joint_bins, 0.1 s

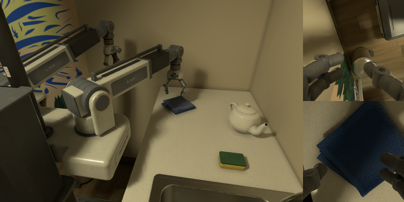R joints 31 94 122 0 -93 60, 518 -448 94, 1 -1 -100, -1 -100 1, 70, tips 0 -44 145, 12 43 146, -12 43 146. L joints -22 105 169 0 -105 3, 578 -48 206, 0 0 -100, -94 34 0, 26, tips 0 22 145, 12 -21 147, -12 -21 147. Torso joints 701. Camera -500 -517 622, 85 17 -50, 19 -98 -2

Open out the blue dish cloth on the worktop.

123 134 125 128 122 133 143 128 128 128 128 128 128 128 128 128 128 128 128 128 128 128 53 128 128 128 128 128 128 128 128 128 128
